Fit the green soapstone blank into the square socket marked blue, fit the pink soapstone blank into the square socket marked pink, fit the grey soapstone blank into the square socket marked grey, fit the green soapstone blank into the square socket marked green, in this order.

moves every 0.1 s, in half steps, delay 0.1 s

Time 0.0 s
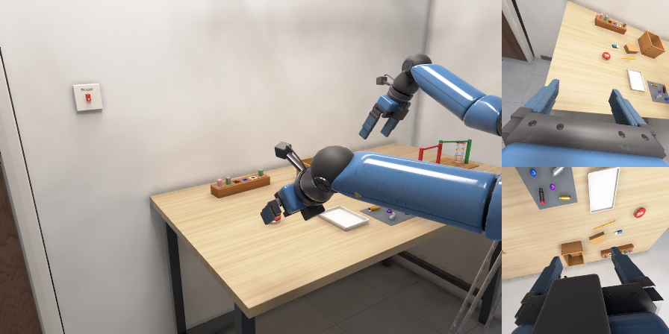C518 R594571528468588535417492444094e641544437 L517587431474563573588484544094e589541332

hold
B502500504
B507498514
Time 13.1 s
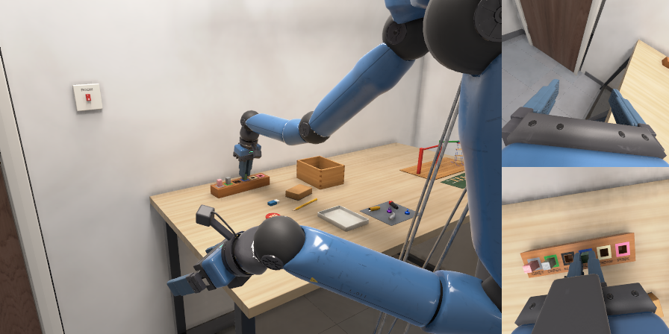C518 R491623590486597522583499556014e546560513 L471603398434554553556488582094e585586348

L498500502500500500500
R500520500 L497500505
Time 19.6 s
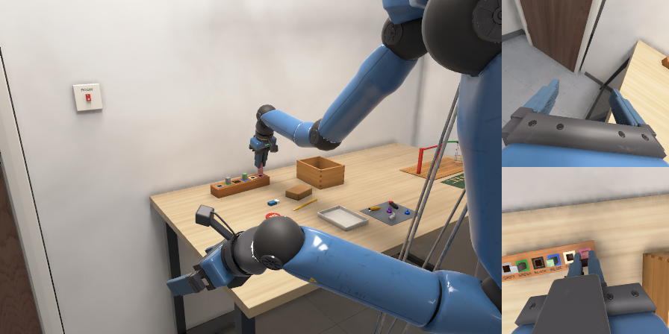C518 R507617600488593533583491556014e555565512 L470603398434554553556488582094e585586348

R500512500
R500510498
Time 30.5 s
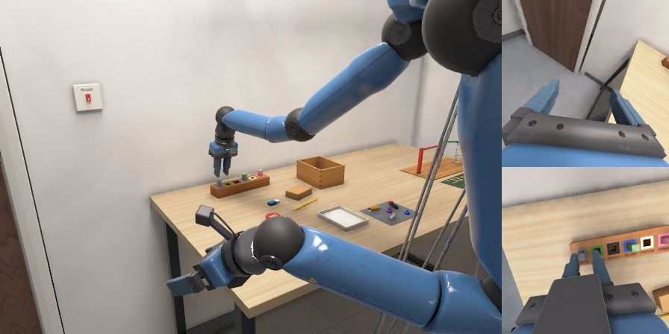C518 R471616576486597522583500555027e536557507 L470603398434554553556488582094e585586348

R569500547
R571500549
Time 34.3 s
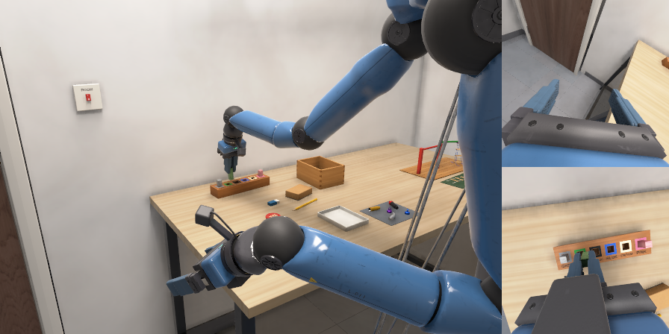C518 R477615580488594531583492555014e541563505 L470603398434554553556488582094e585586348

R495510497502500502500
hold
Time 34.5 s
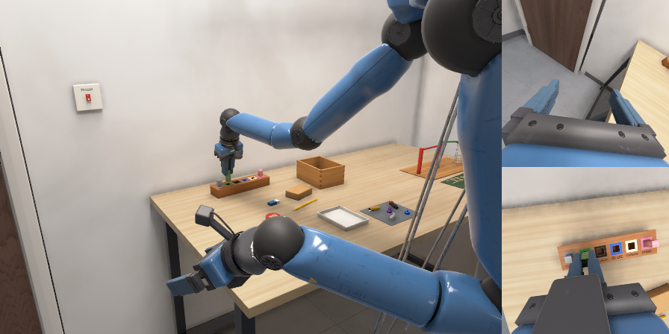C518 R475617579488594533583491555014e540562504 L470603398434554553556488582094e585586348

R500500498500500500500
hold
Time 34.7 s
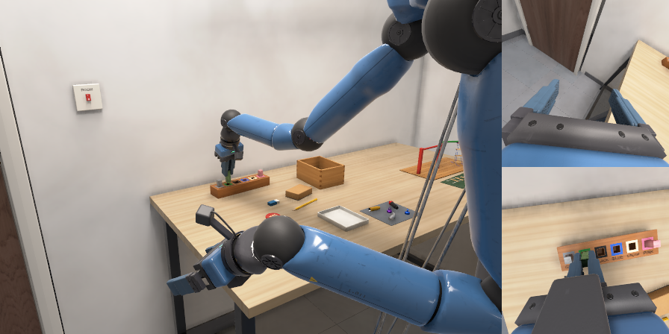C518 R475617579487594533583492555014e540563504 L470603398434554553556488582094e585586348

hold
R500504500
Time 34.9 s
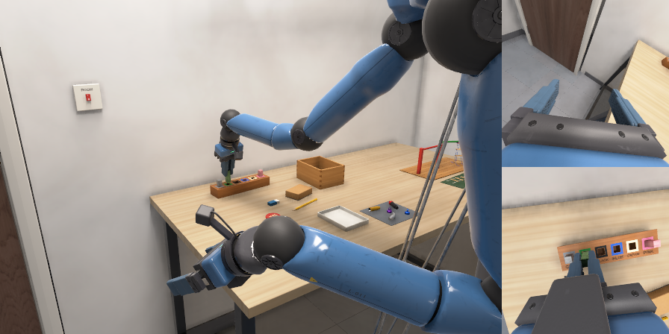C518 R475617579488594533583491555014e540563504 L470603398434554553556488582094e585586348

R500510500
R500510500
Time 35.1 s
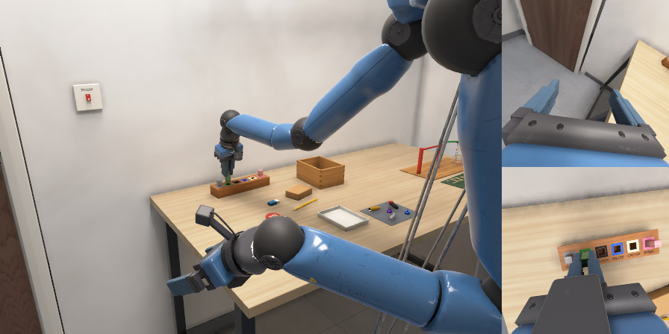C518 R475618578488594533583491555014e540563504 L470603398434554553556488582094e585586348

R500506498
R499502496
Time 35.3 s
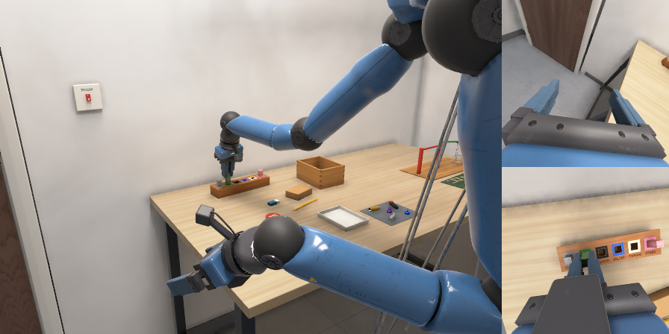C518 R475619579488594533583491555014e540563504 L470603398434554553556488582094e585586348

R499502494
R499504496498500500500
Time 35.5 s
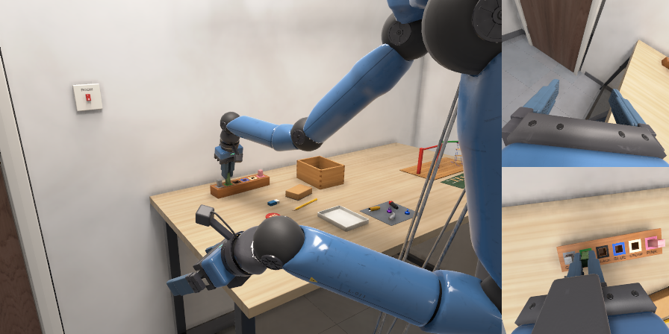C518 R475619578488594533583491555014e540563503 L470603398434554553556488582094e585586348

R500506500494500501500
R502506502
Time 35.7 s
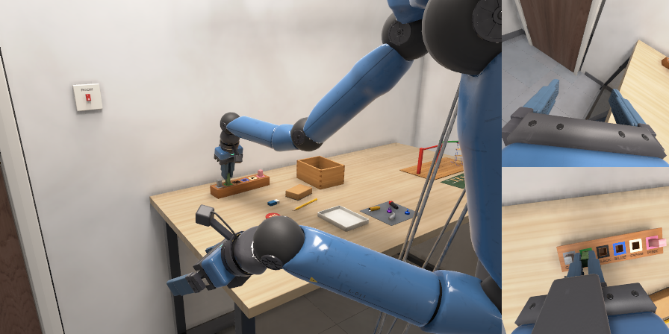C518 R475620578488594532583492555014e540563503 L470603398434554553556488582094e585586348

hold
hold
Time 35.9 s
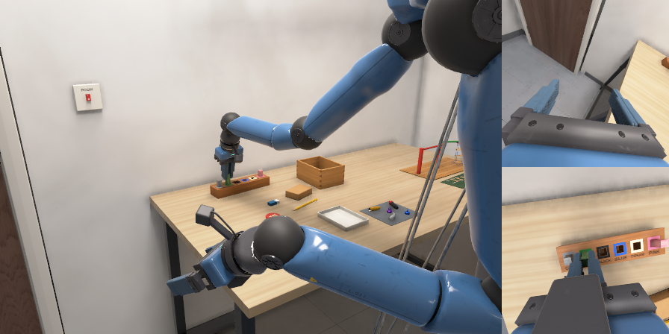C518 R475621578487594530583493556014e540562504 L470603398434554553556488582094e585586348

R500498498
hold
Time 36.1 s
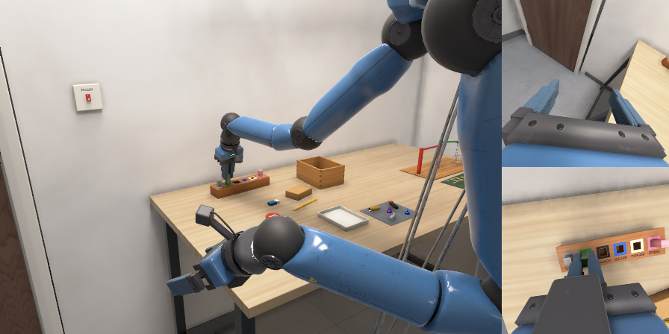C518 R475621578487594531583493556014e540562504 L470603398434554553556488582094e585586348

hold
R501510504492500501500
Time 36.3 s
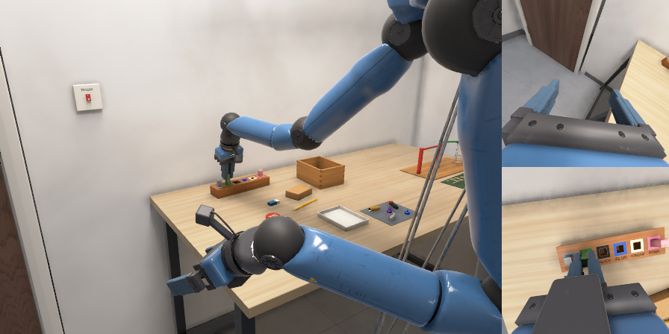C518 R475620578487594531583493556014e540562504 L470603398434554553556488582094e585586348

R501522506484500502500
R501522506486500502500
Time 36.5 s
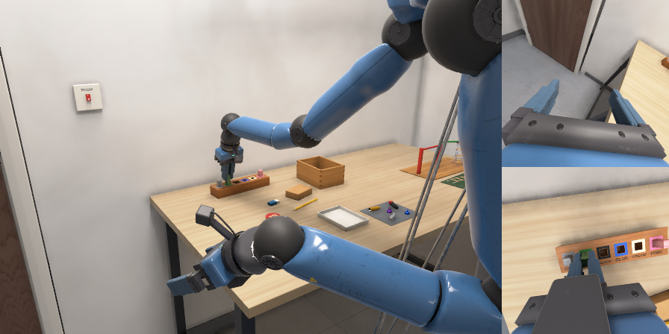C518 R475622578487595527583496556014e539561505 L470603398434554553556488582094e585586348

R503518504490500503500
hold
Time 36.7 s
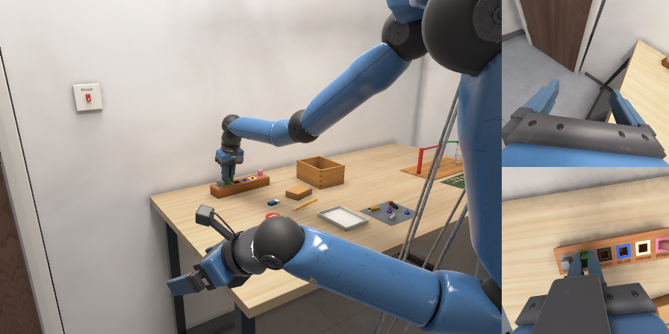C518 R475625579486597522583499556014e538558508 L470603398434554553556488582094e585586348

R500502500
hold
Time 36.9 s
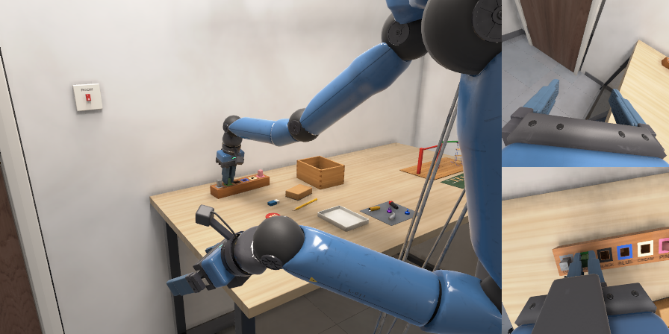C518 R475626579485597521583501556014e538558509 L470603398434554553556488582094e585586348

hold
R500498500500500500513
hold
R502500500
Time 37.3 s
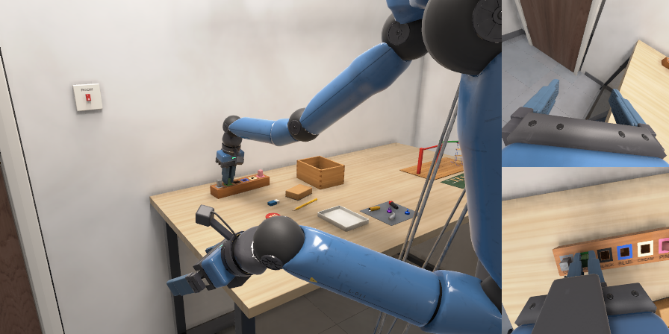C518 R475625579485597521583500556014e538557509 L470603398434554553556488582094e585586348

hold
hold
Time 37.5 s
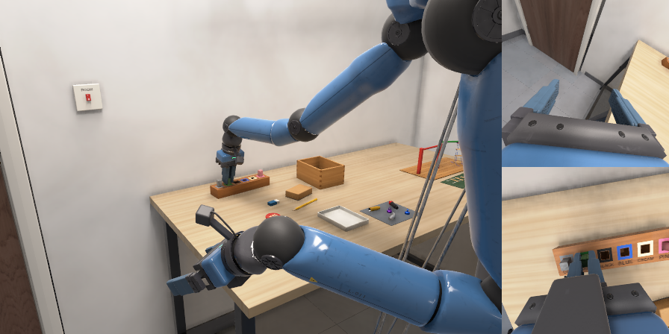C518 R475626579485597521583500556020e538557509 L470603398434554553556488582094e585586348

hold
R500494500
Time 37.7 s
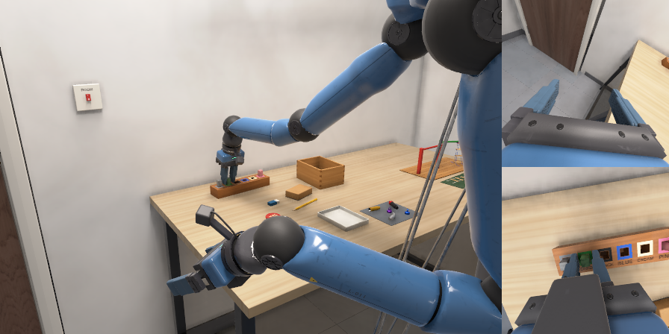C518 R475626579485597521583500556027e538558509 L470603398434554553556488582094e585586348

R500470500
R500446500502500500500
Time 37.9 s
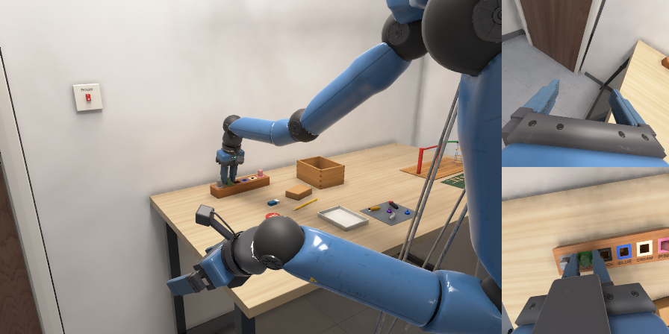C518 R475624579485597521583500556027e538558509 L470603398434554553556488582094e585586348

R501432496511500507500
R507426489520500513500
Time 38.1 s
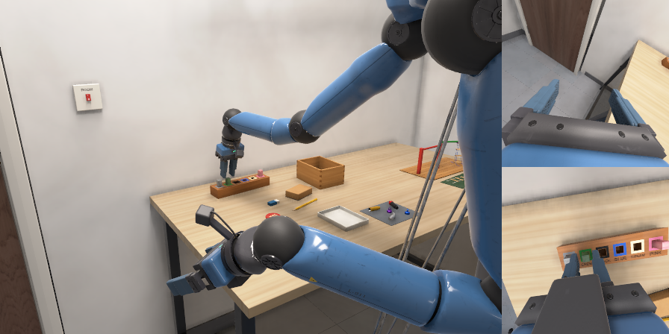C518 R475617579485596523583500556027e539559508 L470603398434554553556488582094e585586348

R513428480525500517500
R518432473529500518500
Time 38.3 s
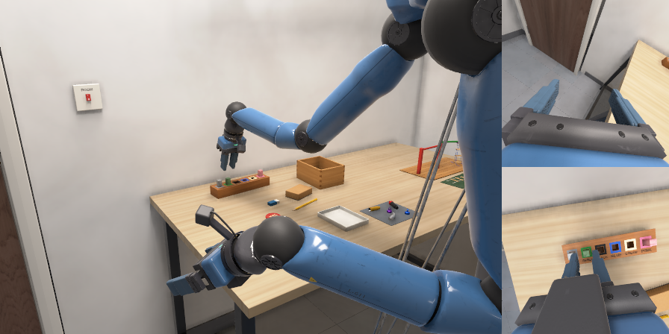C518 R476609578479593531583500556027e543565504 L470603398434554553556488582094e585586348

R516446473527500518500
R511464480520500515500
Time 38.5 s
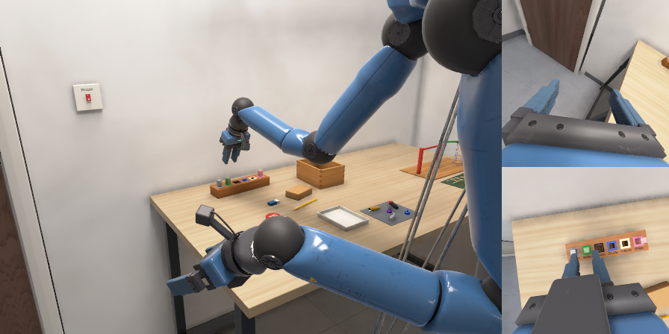C518 R478602574473587541583500556027e548571498 L470603398434554553556488582094e585586348

R507482491513500508500
hold
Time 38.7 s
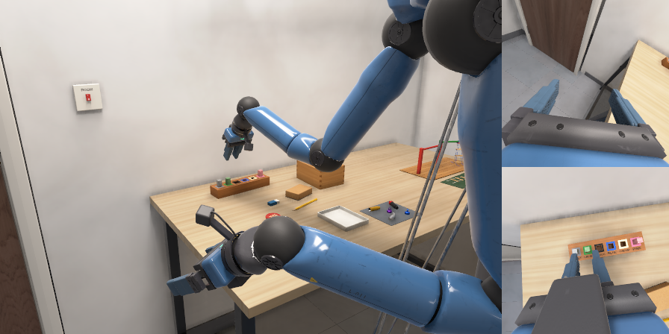C518 R479599572468583547583500556027e551575493 L470603398434554553556488582094e585586348

hold
R498500500
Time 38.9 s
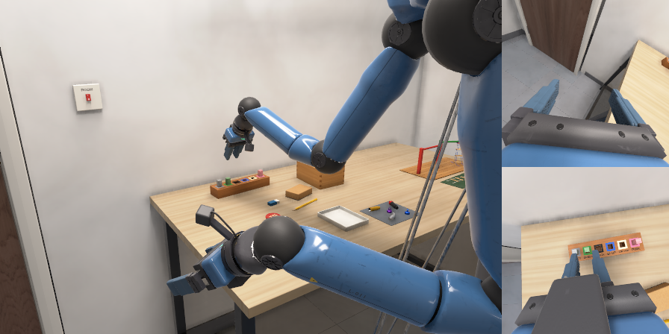C518 R479599573468582548583500556027e552576492 L470603398434554553556488582094e585586348

R500498500
R500498500
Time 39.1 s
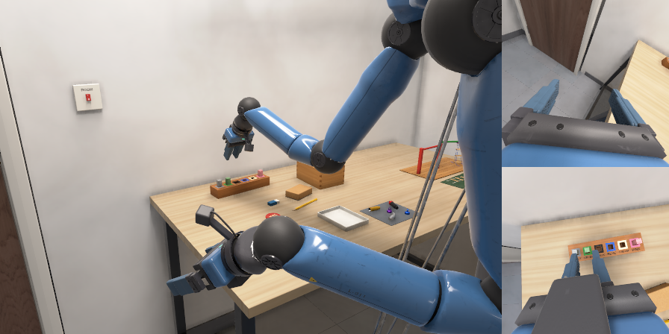C518 R479599573468582548583500556027e552576492 L470603398434554553556488582094e585586348

R500498500
hold
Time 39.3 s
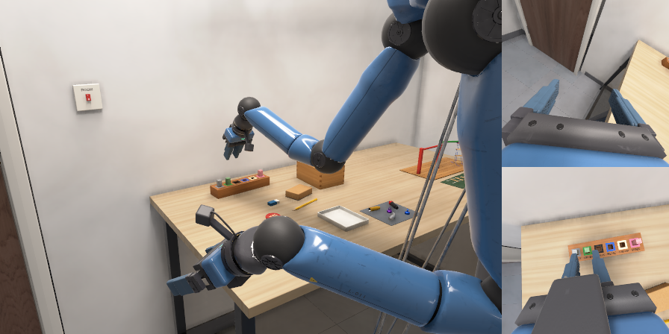C518 R479598573468582548583500556027e552576492 L470603398434554553556488582094e585586348

hold
hold
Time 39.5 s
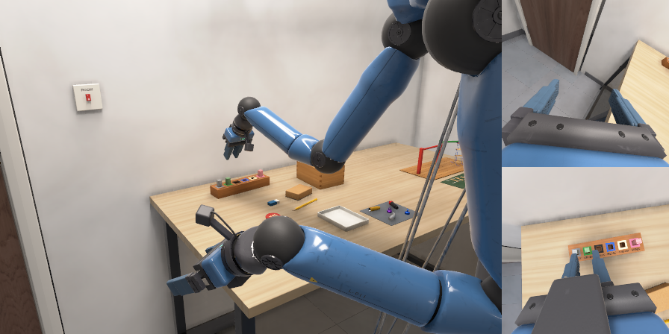C518 R479598573468582548583500556027e552576492 L470603398434554553556488582094e585586348

hold
hold
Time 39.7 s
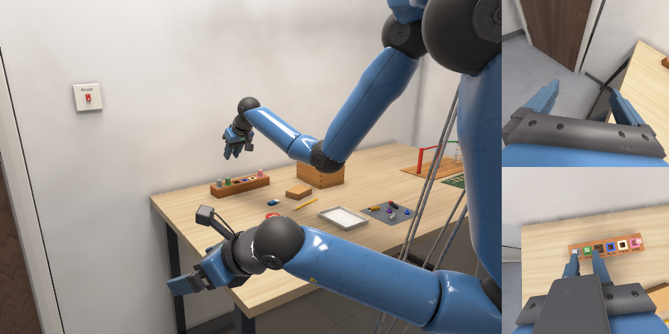C518 R479598573468582548583500556027e552576492 L470603398434554553556488582094e585586348

hold
hold
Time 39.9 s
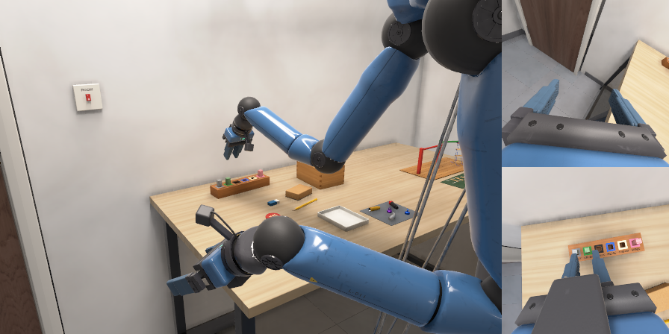C518 R479598573468582548583500556027e552576492 L470603398434554553556488582094e585586348

done
